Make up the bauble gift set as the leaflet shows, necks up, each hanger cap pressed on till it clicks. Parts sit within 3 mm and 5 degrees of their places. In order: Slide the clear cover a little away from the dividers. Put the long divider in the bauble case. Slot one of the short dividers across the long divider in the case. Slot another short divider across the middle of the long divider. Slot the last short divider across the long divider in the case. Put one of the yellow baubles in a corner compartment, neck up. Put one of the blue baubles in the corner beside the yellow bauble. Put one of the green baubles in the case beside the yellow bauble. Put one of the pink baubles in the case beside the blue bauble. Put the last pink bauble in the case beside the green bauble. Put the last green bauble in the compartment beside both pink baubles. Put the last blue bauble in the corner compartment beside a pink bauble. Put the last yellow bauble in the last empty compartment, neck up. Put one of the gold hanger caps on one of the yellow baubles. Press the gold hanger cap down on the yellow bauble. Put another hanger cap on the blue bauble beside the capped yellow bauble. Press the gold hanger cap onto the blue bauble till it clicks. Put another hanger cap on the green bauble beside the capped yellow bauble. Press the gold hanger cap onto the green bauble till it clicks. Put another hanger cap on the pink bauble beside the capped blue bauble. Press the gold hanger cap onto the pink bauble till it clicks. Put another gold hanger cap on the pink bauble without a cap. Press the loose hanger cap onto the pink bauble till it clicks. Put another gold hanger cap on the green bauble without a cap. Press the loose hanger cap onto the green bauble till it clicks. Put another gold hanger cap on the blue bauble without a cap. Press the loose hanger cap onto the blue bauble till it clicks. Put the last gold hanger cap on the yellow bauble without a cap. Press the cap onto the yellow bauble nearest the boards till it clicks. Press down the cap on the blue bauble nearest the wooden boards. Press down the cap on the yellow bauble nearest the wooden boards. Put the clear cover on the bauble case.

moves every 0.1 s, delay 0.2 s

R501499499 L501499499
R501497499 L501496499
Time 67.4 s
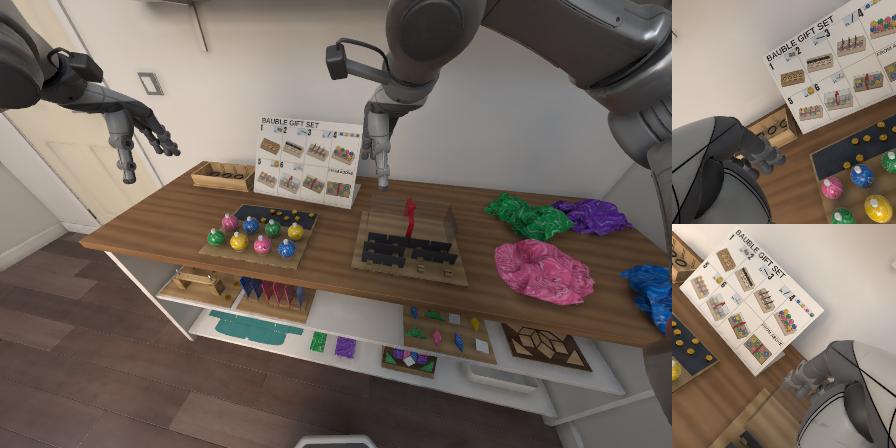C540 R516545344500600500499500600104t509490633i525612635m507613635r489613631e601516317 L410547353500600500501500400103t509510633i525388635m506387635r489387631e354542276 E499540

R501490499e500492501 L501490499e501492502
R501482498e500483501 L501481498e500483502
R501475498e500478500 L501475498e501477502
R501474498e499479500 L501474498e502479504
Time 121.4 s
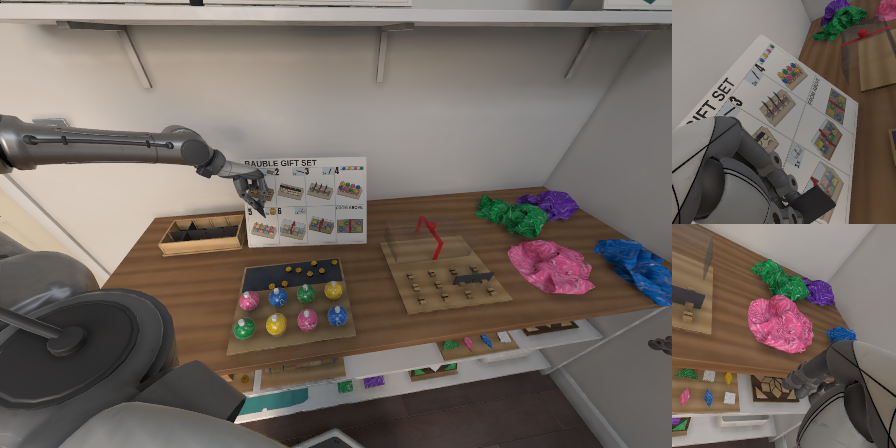C540 R636605277500600500546500589104t509490633i525612635m506613635r489613631e641525174 L437595388509600497423505436000t517457634i526443635m507443635r489453560e369522304 E527540

L444493506499511500500t501484494
L444493506499511500500t501484494
L445494505499511500500t501484494
L445500506499512501500t501484494
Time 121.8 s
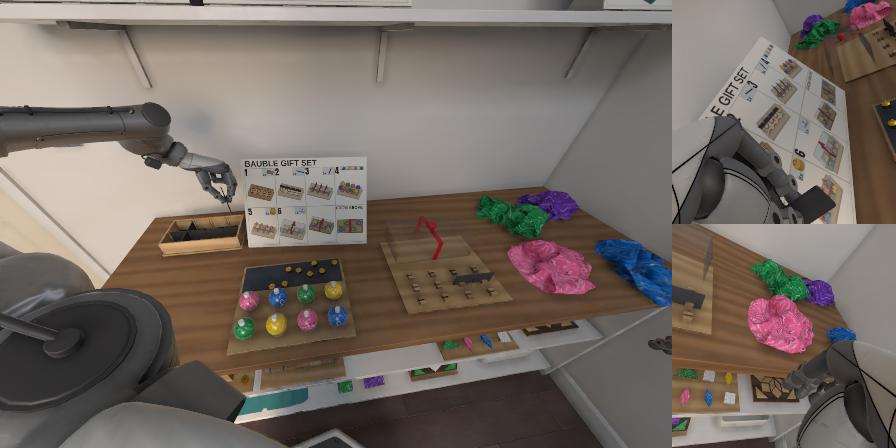C540 R636605277500600500545500589104t509490633i525612635m506613635r489613631e641525174 L413592391510599496414506449000t517457634i526443635m507443635r489453560e368522300 E527540

L446508506498513501500t501484494
L454524505498514500500t501484494
L465538504499515500500t501484494e522517544
L479548502499514500500t501484494e524522543
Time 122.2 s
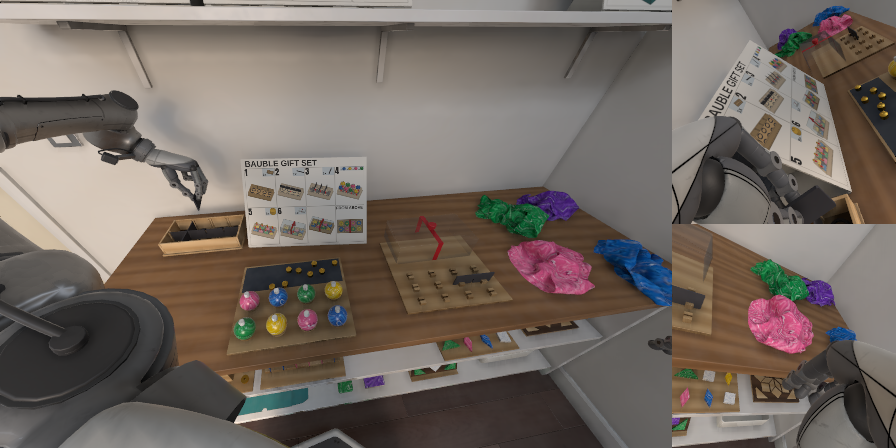C540 R637604277500600500545500589104t509490633i525612635m506613635r489613631e641525174 L390594394510599495407507465000t517457634i526443635m507443635r489453560e371523307 E527540

L491548500499511501500t501484494e518527535
L498540498499508501500t501484494e510527521
L500526497500505500500t501484494
L500512497500503500500t501484494
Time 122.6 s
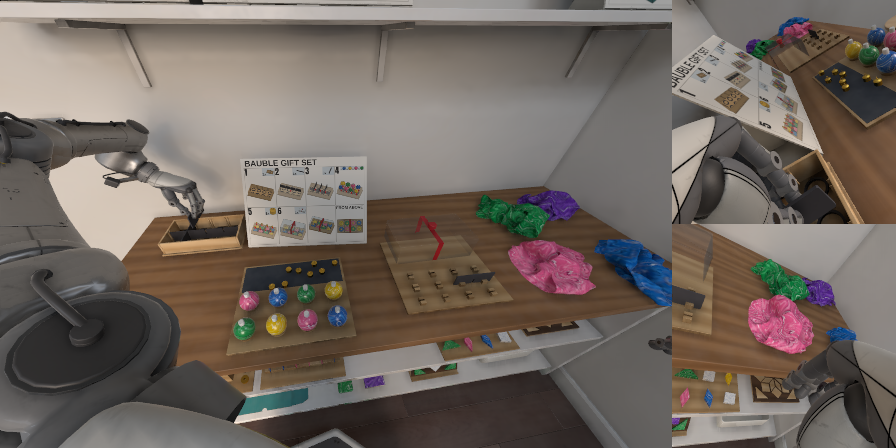C540 R636604277500600500546500589104t509490633i525612635m506613635r489613631e641525173 L381613395510599492402508482000t517457634i526443635m507443635r489453560e379532323 E527540

Lt501484494
L501499499t501484494
L501499499500500501500t501484494
L501499499t501484494
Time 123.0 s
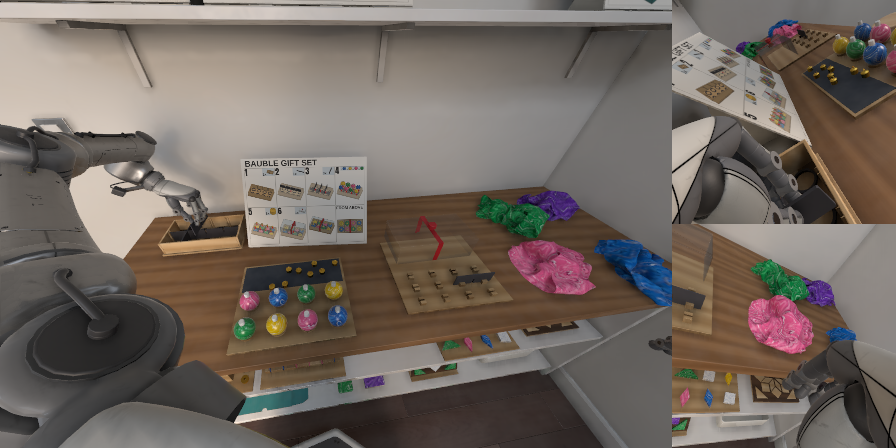C540 R636604277500600500546500589104t509490633i525612635m506613635r489613631e641525173 L381618395510599492401509486000t517457634i526443635m507443635r489453560e380538326 E527540

Lt501484494
Lt501484494
Lt501484494i497509497
L501498499t501484494
L502498498t501484494
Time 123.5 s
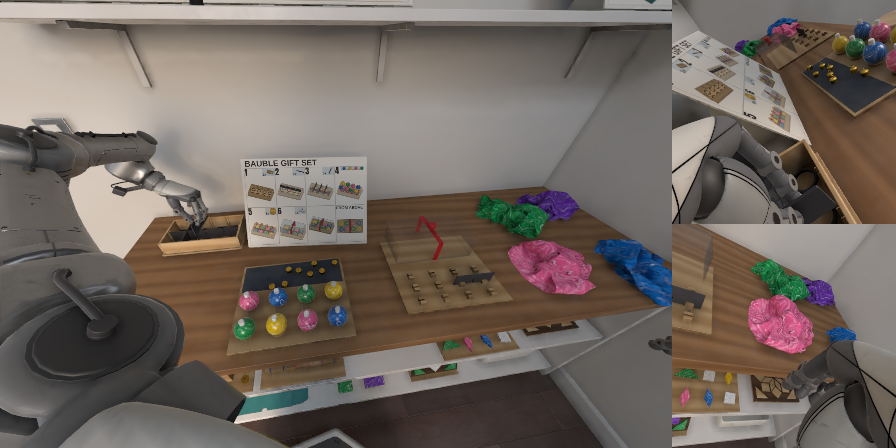C540 R636604277500600500546500589104t509490633i525612635m506613635r489613631e641525173 L382618395509599492401508486000t517457634i526443635m507443635r489453560e380538326 E527540

Lt501484494
Lt501484494
Lt501484494
Lt501484494
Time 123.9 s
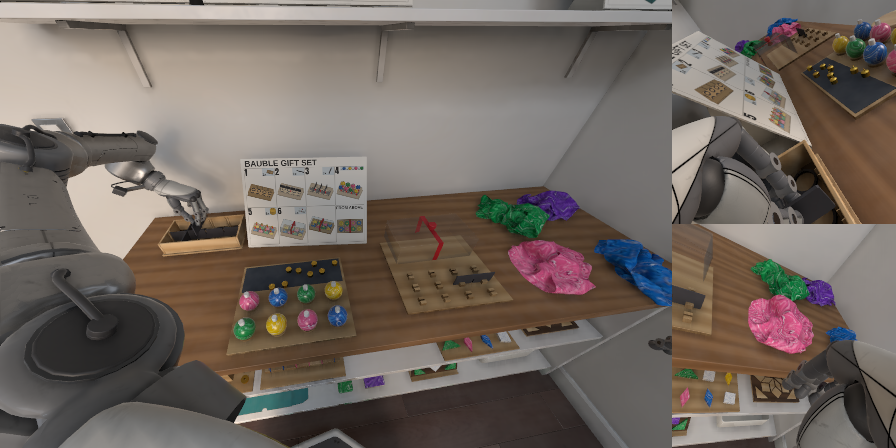C540 R636604277500600500546500589104t509490633i525612635m506613635r489613631e641525173 L382618395509599492401508486000t517457634i525443636m507443635r489453560e380537326 E527540

L501499499t501484494
L501499499499501500500t500484494
L501500499498502501500t500484494
L501500500498502501500t500484494e502508504
L500501500498501501500t500484494
L500505498t500484494
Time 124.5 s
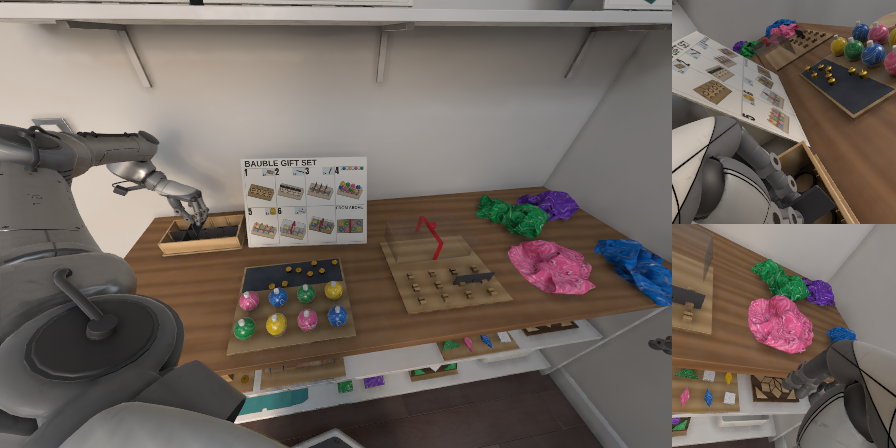C540 R636604277500600500546500589104t509490633i525612635m506613635r489613631e641525173 L382619395509599490401507487000t517457634i525443636m507443635r489453560e381538327 E527540

L501506498t500484494
L501506498t500484494
L500504499t500484494i498510496e499507500
L500501500t500484494e499506500
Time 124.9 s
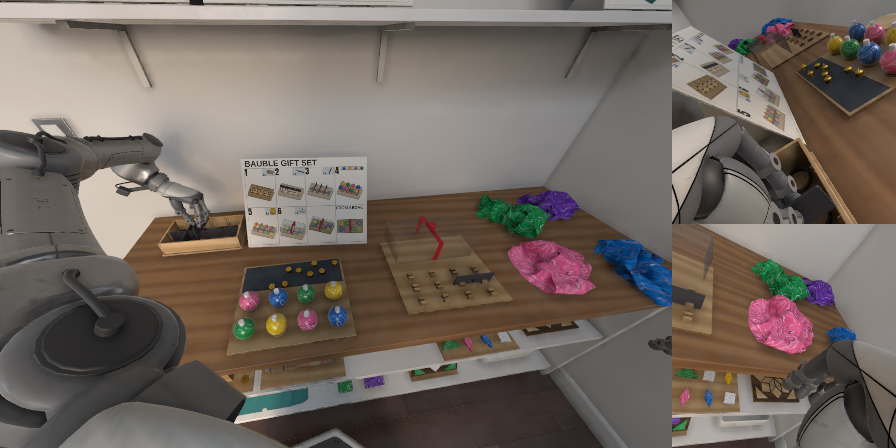C540 R636604277500600500546500589104t509490633i525612635m506613635r489613631e641525173 L382621395508599488401506488000t517457634i525443636m507443635r489453560e381540328 E527540

L500501500502500501500t500484494e497503499
L500501499504500501500t500484494e495498494
L501502497505500501500t500484494e493496491
L501502496506500500500t500484494
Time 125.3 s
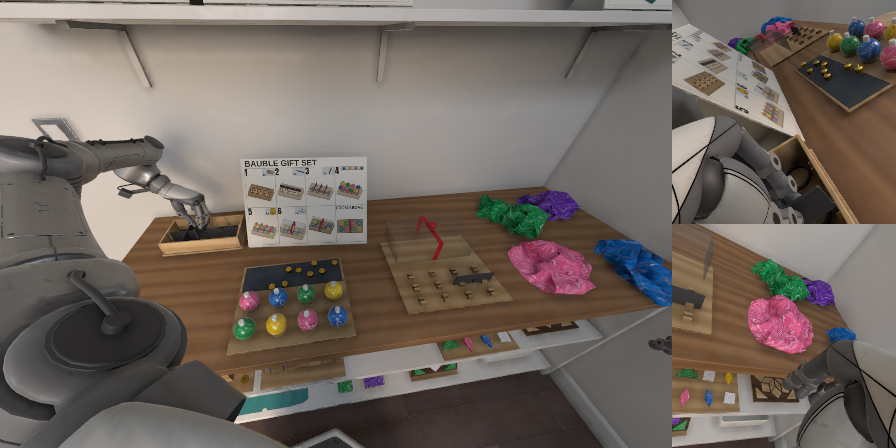C540 R636604277500600500546500589104t509490633i525612635m506613635r489613631e641525173 L382623395507599489401506488000t517457634i525443636m507443635r489453560e380542327 E527540

L500502496505500500500t500484494
L500502496504500500500t500484494
L500502497t500484494
Lt499485494
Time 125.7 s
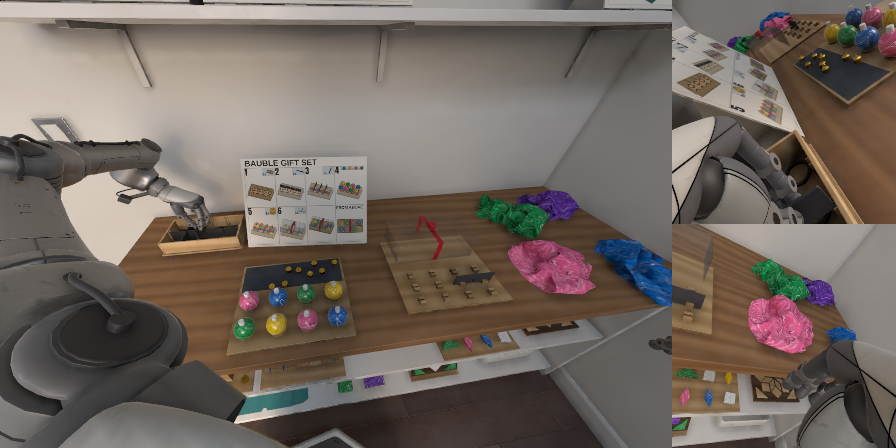C540 R636604277500600500546500589104t509490633i525612635m506613635r489613631e641525173 L382624394507600496401506488000t517457634i525443636m507443635r489453560e377540323 E527540

Lt499485494
Lt499484494
Lt499484494
L500500499t499484494
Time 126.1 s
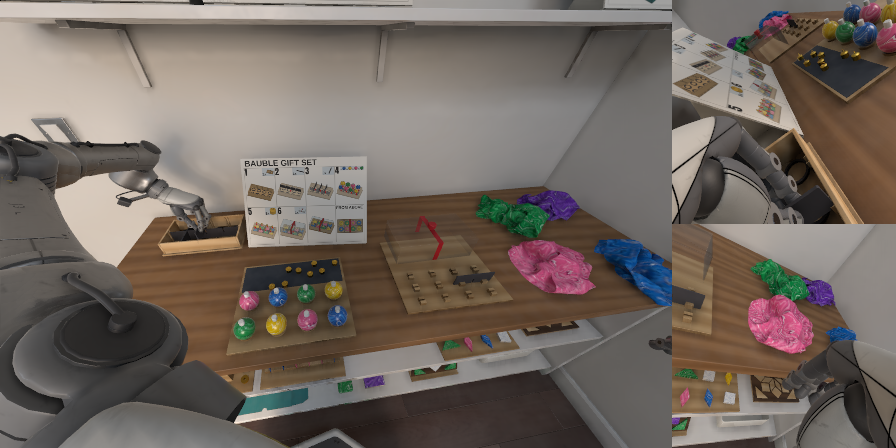C540 R636604277500600500546500589104t509490633i525612635m506613635r489613631e641525173 L382625394506600498401506489000t517458634i525444636m507444635r489453560e377539322 E527540

L500503500501500501500t499484494
L500508500t499484494
L500513499t499484494
L500516499t499484495e501512503
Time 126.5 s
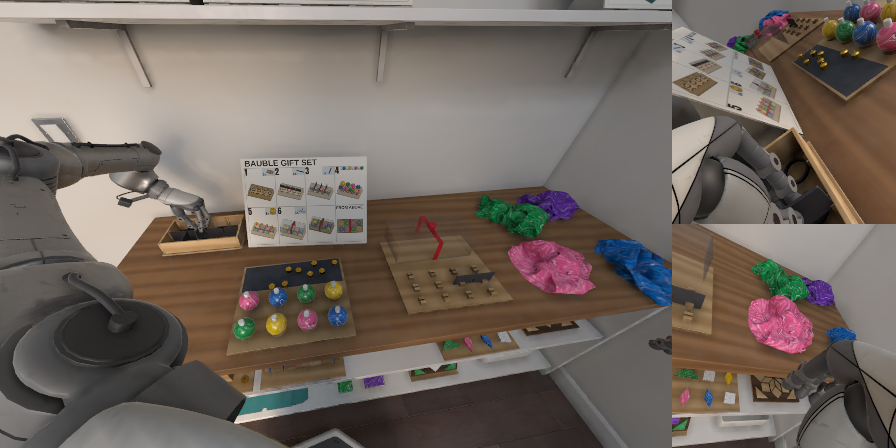C540 R636604277500600500546500589104t509490633i525612635m506613635r489613631e641525173 L382625394506600498401506489000t517458634i525444636m507444635r489453560e377540322 E527540

L500517499t499484495e499516503
L500513499t499484494e500512501
Lt499484494
Lt499484494
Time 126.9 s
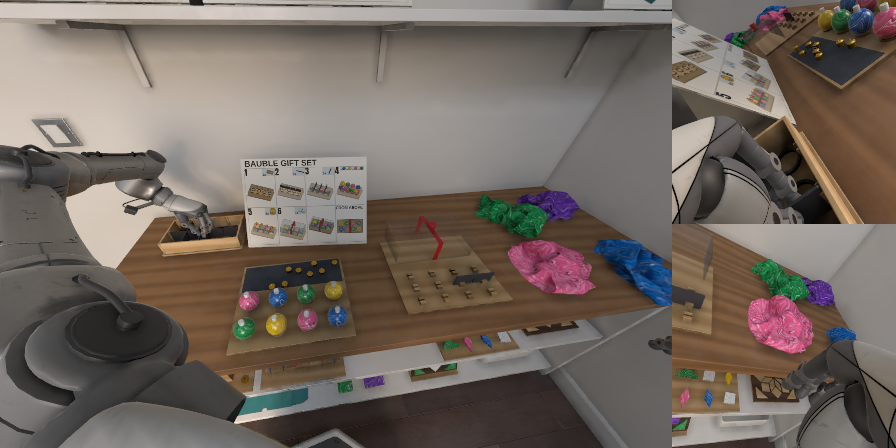C540 R636604277500600500545500589104t509490633i525612635m506613635r489613631e641525173 L382633394506600499401506489000t517458634i525444636m507444635r489453560e377545324 E527540

L500501499t499484494
Lt499484494
Lt499492497i499505498m500503498
Lt500501500i500501500m500501500
Li500499500m500499500
hold
Lt500501500i500499500m500499500
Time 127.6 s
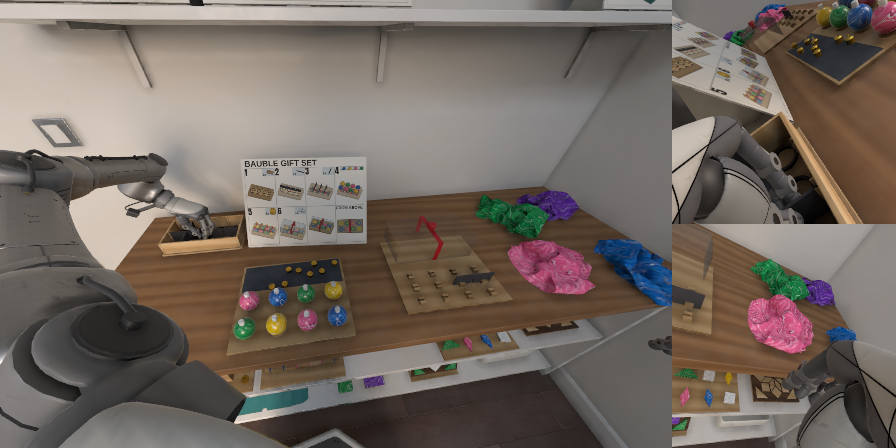C540 R636604277500600500546500589104t509490633i525612635m506613635r489613631e641525174 L382634394506600499401505489000t517459634i525443636m507443635r489453560e377546324 E527540

Li500499500m500499500
Lt499505500i500495500m500494500
Lt499506500i500490499m500491500r500502505
Lt499504500i500493500m500493500
Lr500501506
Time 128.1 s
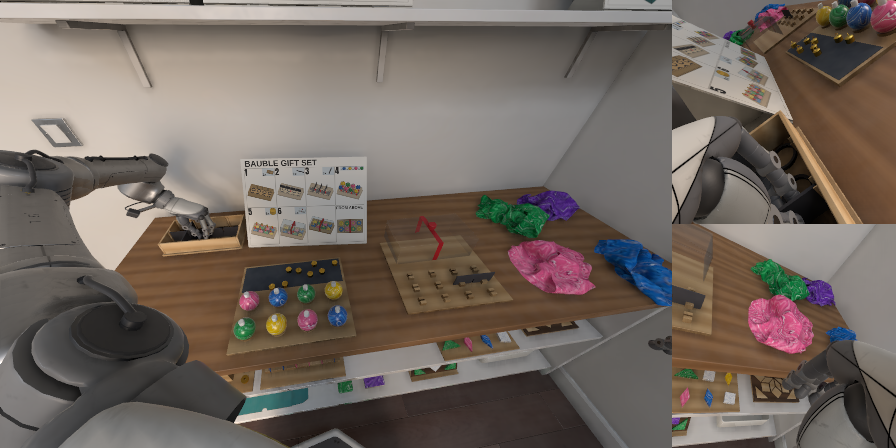C540 R636604277500600500546500589104t509490633i525612635m506613635r489613631e641525173 L382634394506600499401505489007t516462634i525439636m507439635r489453560e377546324 E527540

Lr500501506
Lr500501505
L500494499r500501504
L500486499
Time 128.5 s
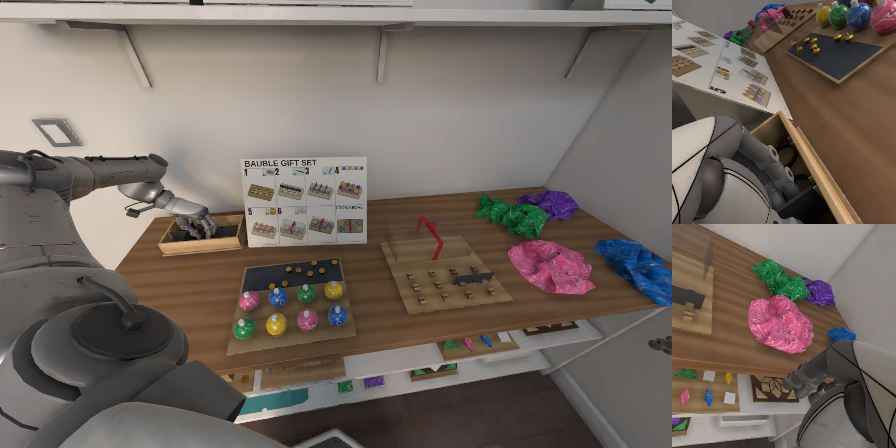C540 R636604277500600500546500589104t509490633i525612635m506613635r489613631e641525173 L382634394506600499401505489015t516465634i525433636m507434635r489455567e377546324 E527540

L501476499500499500500e495490491
L501467498500497500500
L507461496500494500500
L519457495500491500500
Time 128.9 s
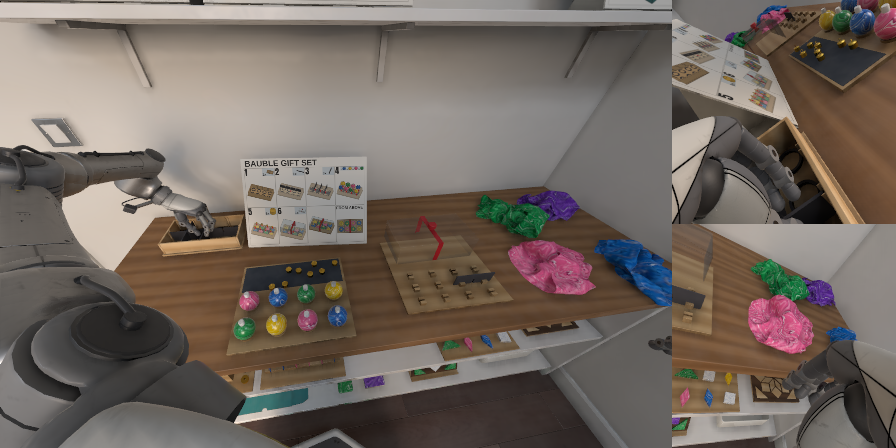C540 R636604277500600500546500589104t509490633i525612635m506613635r489613631e641525173 L382629394506600499401505488015t516465634i525434636m507434635r489456571e375543321 E527540

L532462493500489500500
L544473491500488500500
L551485489500488499500
L553494489500489499500
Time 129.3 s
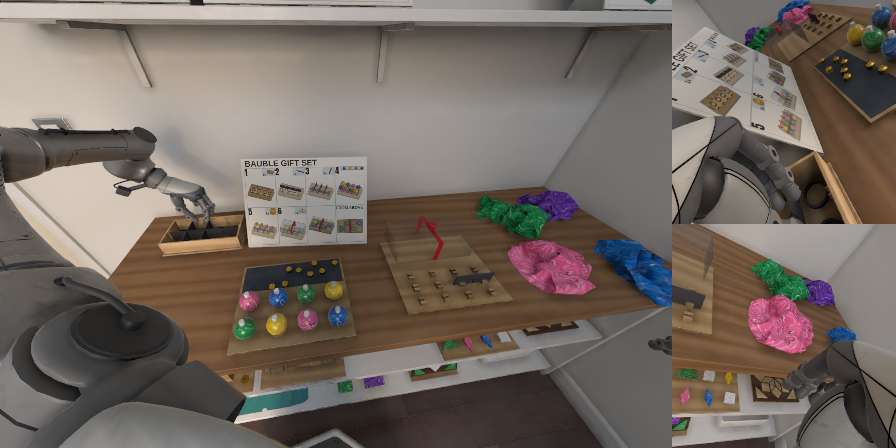C540 R637604277500600500546500589104t509490633i525612635m506613635r489613631e641525173 L390613393505600499403504476015t516465634i525434636m507434635r489456571e372530312 E527540

L553499489500490500500
L553501488500491500500
L554501488500491499500
L554500489500490499500
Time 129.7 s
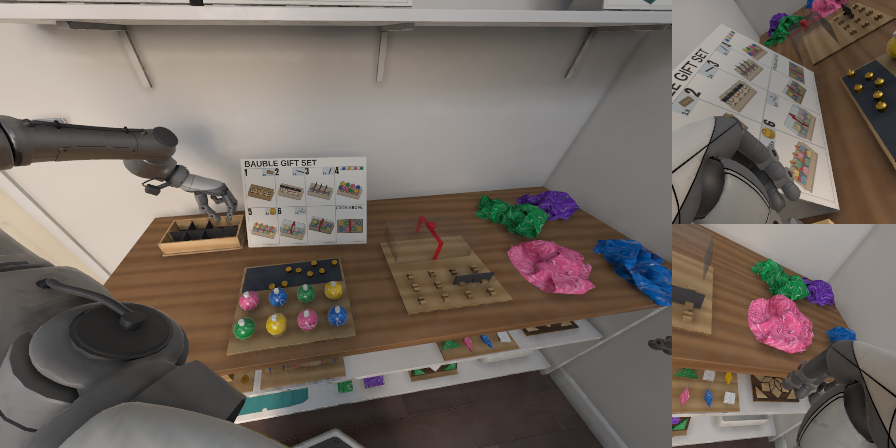C540 R636604277500600500546500589104t509490633i525612635m506613635r489613631e641526174 L412609389504600499409504459015t516465634i525434636m507434635r489456571e370522305 E527540

L554500489501490500500
L554501489501491500500
L555501488501491499500
L555501488500490499500
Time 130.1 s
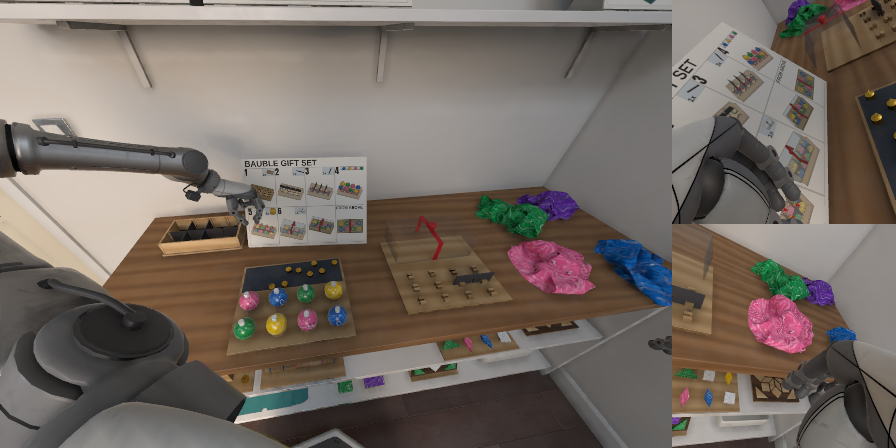C540 R636604277500600500546500589104t509490633i525612635m506613635r489613631e641525174 L435609384503600499415503447015t516465634i525434636m507434635r489456571e370522306 E527540

L555501489500490499500
L554501490501491499500
L553501489501490499500e515537532
L553500489501490499500e521538535
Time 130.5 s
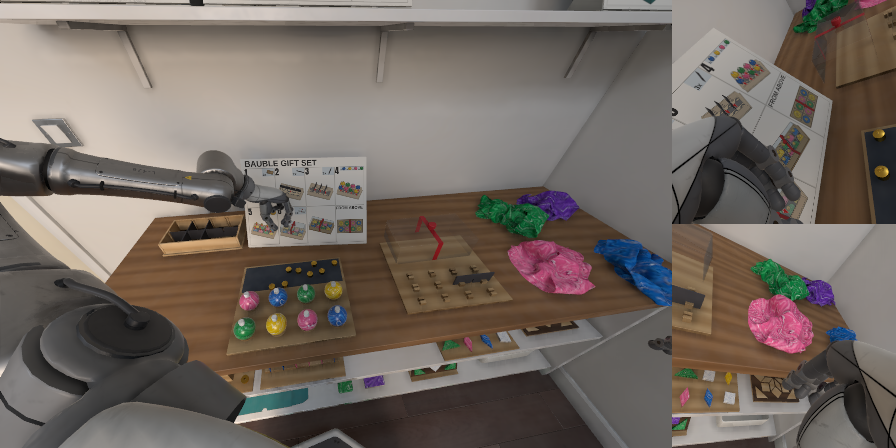C540 R636604277500600500546500589104t509490633i525612635m506613635r489613631e641525174 L459610380503600499424502435015t516465634i525434636m507434635r489456571e372531313 E527540

L554500489501490500500
L554500489500490500500
L553500489500491500500
L553501489500491500500
